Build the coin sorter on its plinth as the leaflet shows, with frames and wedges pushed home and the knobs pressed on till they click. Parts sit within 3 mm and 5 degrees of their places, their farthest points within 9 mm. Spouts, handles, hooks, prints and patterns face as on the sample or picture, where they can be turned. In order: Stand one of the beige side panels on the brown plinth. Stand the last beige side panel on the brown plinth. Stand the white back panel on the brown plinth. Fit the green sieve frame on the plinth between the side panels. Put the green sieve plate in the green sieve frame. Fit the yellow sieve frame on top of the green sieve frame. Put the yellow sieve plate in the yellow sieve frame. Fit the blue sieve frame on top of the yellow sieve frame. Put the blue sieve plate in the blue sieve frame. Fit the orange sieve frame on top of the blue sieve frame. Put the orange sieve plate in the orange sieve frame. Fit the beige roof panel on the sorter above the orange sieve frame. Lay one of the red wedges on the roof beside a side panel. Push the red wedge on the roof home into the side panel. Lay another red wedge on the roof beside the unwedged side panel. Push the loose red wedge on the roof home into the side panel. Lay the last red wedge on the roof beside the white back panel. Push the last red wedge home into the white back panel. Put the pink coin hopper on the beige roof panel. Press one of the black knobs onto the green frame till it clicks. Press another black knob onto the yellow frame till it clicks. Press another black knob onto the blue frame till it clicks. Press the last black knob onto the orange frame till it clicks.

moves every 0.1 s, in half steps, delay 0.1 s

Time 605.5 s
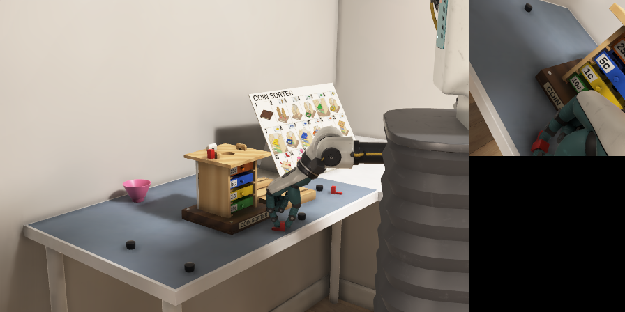C514 R527621577500600500402500521003t515533624i516558626m506543575r490540566l478539559e626565549

Rt500505499i501494498m500500498r500500498l501500499
Rt501507498i501493497m500500497r500500497l501500497
Rt501508498i501492498
Rm500500497r500500497
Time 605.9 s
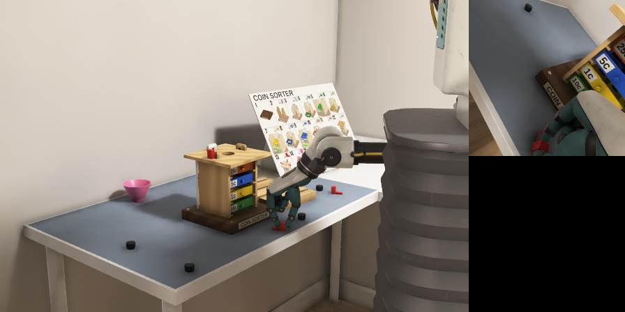C514 R527621577500600500402500521002t515534624i516556625m506544573r490540564l479539558e626565549

Rm500500497r500500497l500500498
Rm500500497l500500498
Rm500500497r500500497l500501498
R498490499
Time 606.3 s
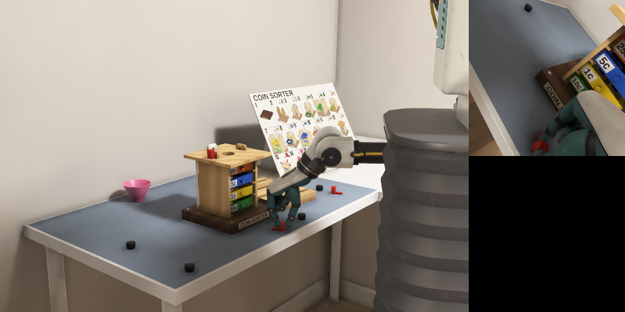C514 R527621577500600500402500521001t515534624i516556626m507544569r490540561l479539555e626565549

R498472499m500500497r500501498l500501498
R501448498500496498500
R504424499501492496500
R509408504502484491500m500501498r500501499l500501499
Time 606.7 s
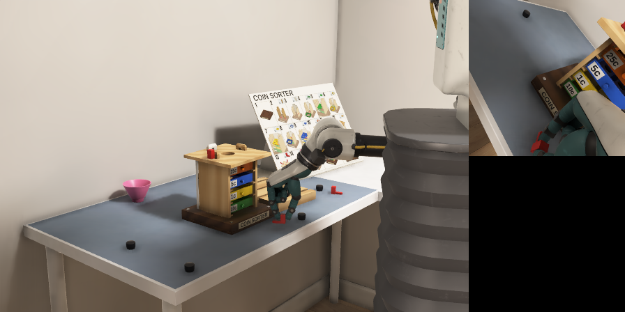C514 R527614577500600500402500520002t515534624i516556626m507544566r490541559l478541553e627565551

R516402508503476487500
R517406512502468483500
R512410518500464484500r499501499
R504416524498462484500
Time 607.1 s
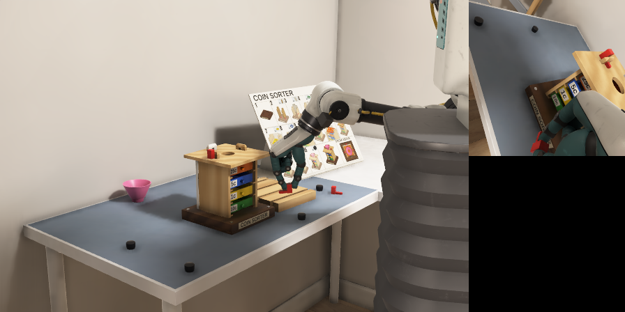C514 R531595580509600503400509502002t515534624i516556626m507545565r490541558l478541552e629557569

R497424530499460486500
R488432536497460488500
R483440541496460493500
R475448549495462495500
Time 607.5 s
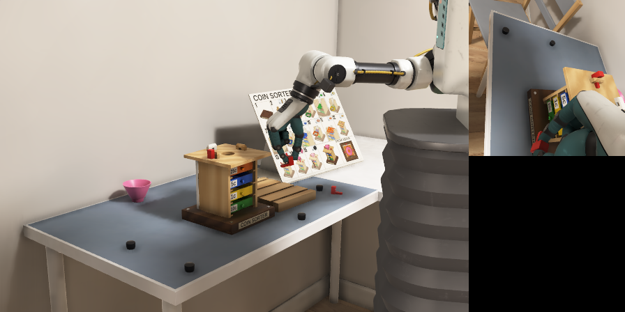C514 R531581587517598506405518474002t515534624i516556626m507545565r490542557l478542552e625531597

R468456557494462499500
R463466560493462504500
R458474566491462506500
R452484567490462511500
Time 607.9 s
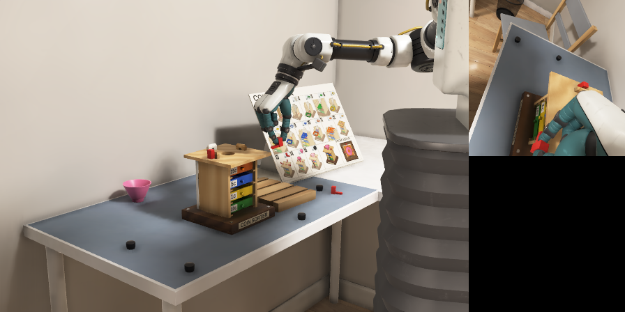C514 R524573599515599506415516449002t515534624i516556626m507545565r490542557l478542552e617520605

R445492573491462513500
R446500568491466514500
R452506559493472514500
R467516541496480511500
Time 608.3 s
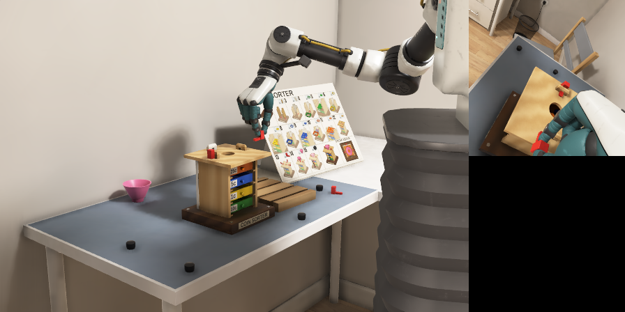C514 R512572615503600500431502427002t515534624i516556626m507545565r490542557l478542552e595533598

R482524521499490506500
R494522508501496504500
R500510502
Rt502508498i501494498
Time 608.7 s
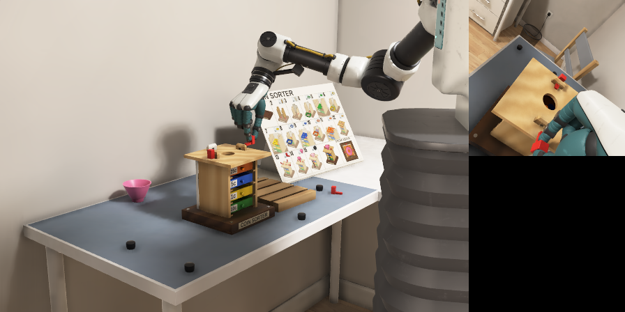C514 R509576618500600500435500424002t515534624i516556626m507545565r490542557l478542552e589535596

hold
hold
hold
hold
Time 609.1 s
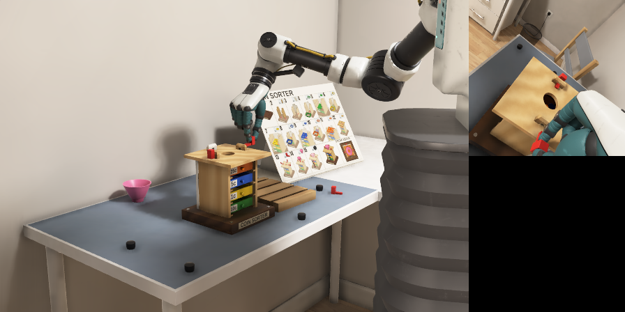C514 R509576618500600500435500424002t516534624i516557626m507545565r490542557l478542552e589535595

R504496499
hold
R503496497
hold
hold
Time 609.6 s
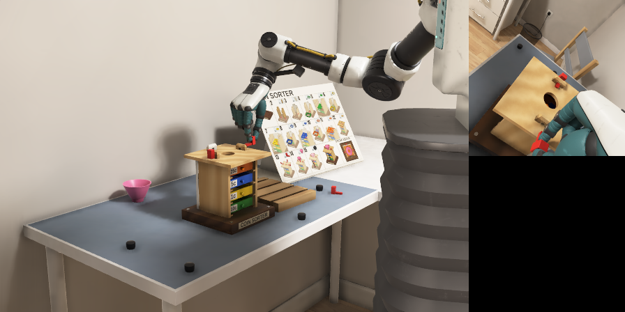C514 R510576618500600500435500424002t516534624i516557626m507545565r490542557l478542552e589535596

hold
R499498494500498502500
R497502488501498504500
R494504485499500504500
R495502487499500504500
R493498489
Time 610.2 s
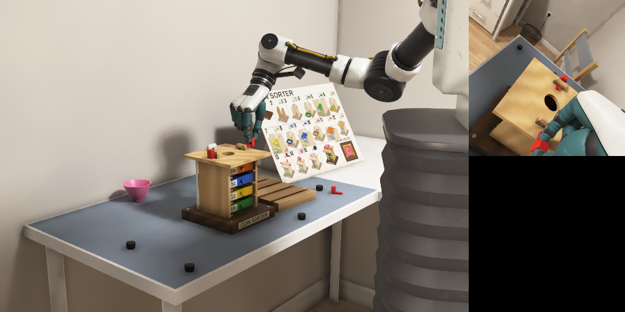C514 R509577617498600500435499424002t516534624i516557626m507545565r490542557l478542552e590535595

R493498489
R493498489
R496496491
hold
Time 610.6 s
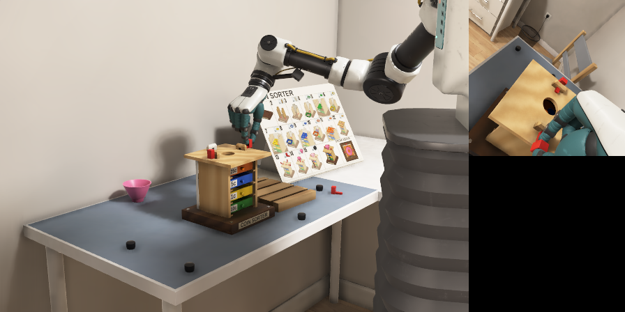C514 R507578615497600500435498424002t516534624i516557626m507545565r490542557l478542552e590536594

hold
Rt500507498
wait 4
R499498496
hold
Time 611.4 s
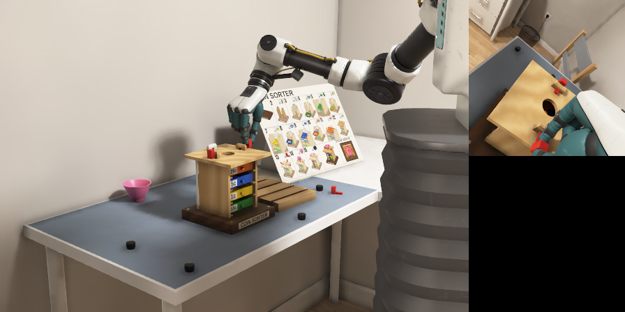C514 R507578615497600500435498424002t516534624i516556626m507545565r490542557l478542552e589536594

hold
R501498496
hold
hold
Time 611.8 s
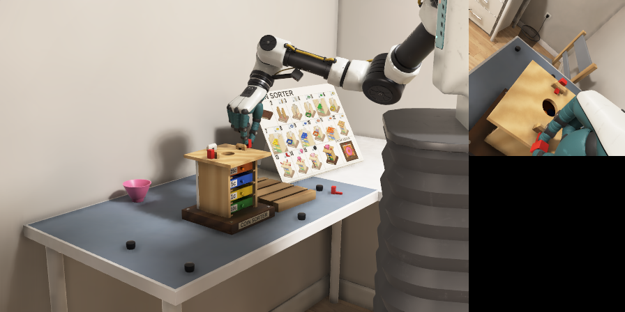C514 R507578614497600500435498424002t516533624i516556626m507545565r490542557l478542552e589537594

Rt501519493i503484493m500499501r500500501l501499501
Rt501520493i503482493
Rt500507498i501494498m500500501r500500501l500500501
Rt500498500i500502500m500501499r500500499l500501499
Rt500496500i499504500
Rt500495500i499505500
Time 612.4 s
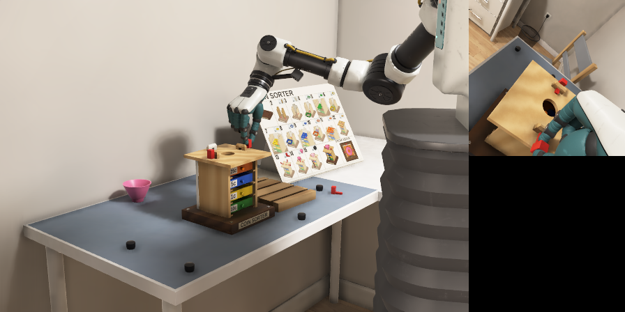C514 R507578614497600500435498424004t515532624i516557625m507545565r490542558l478542553e589537594

hold
hold
Rt500502500i500503500m500498503r500500503l501498503
R501494498i500502500m500500504r500499504l500499503
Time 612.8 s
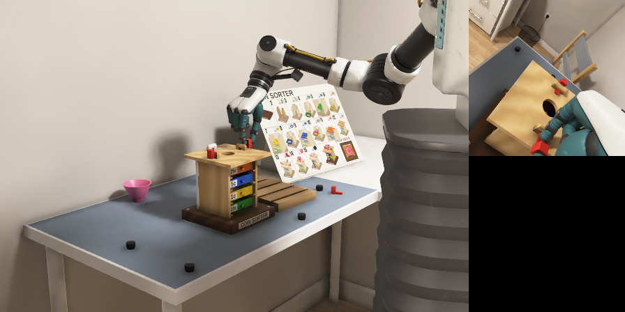C514 R507578614497600500435498424010t515528624i515561626m507545565r490542557l478542552e589537594

R501484498m500499507r500499503l501497504
R501474498501500498500t500495500i500507500r500498504l501498503
R496474493503500495500t500483500i500518500m499499505l501499503
R493482489506500492500t500472500i500527500m499500502r500499503
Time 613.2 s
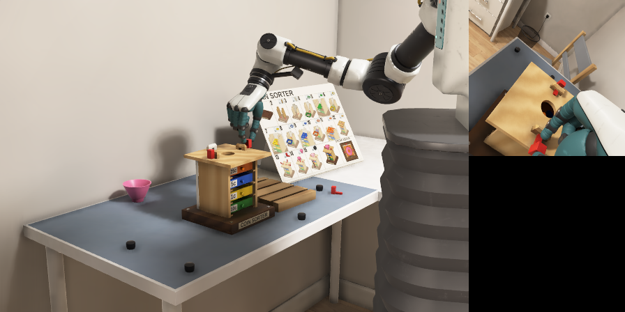C514 R507575614498600500435499424012t515528624i516566625m507544572r490540562l479538557e588536594

R488492484510500491500t500477500m500500502r500500502
R486496483512500489500m500500501l500500502
R487498480513502487500r500501502
R487498480513502487500
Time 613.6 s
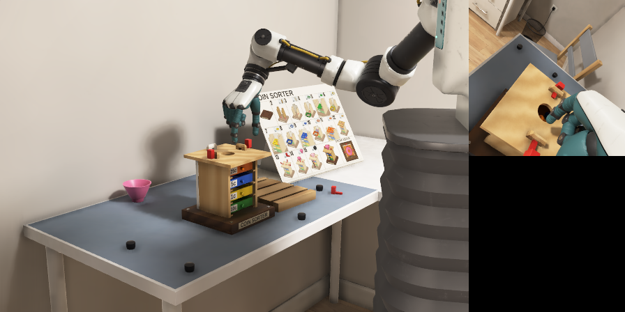C514 R505574612503600506436506424048t515504625i515590626m506543574r490539565l479539558e584538591

R490498484512500489500
R491498488508500492500
R496498493
R499496494
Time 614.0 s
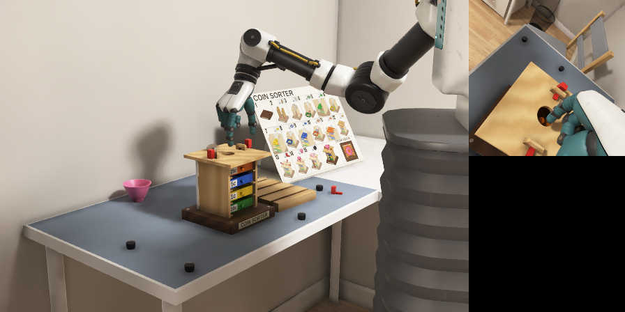C514 R503574610511598513436517425050t515502625i515591626m506543574r490540566l479539560e577541586

hold
hold
hold
R501498498
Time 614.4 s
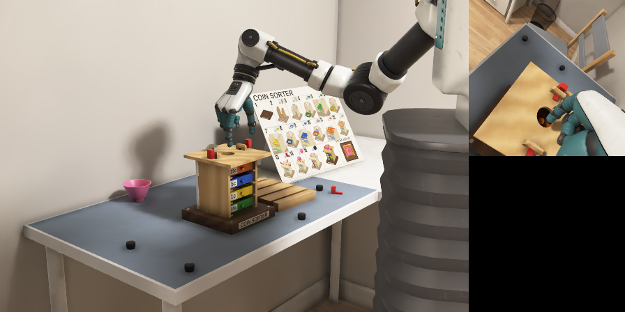C514 R502574609512598514436518425050t515502625i515591626m506543574r490540566l479539560e577541586

R501510498
R503524497
R503530497
R501528498
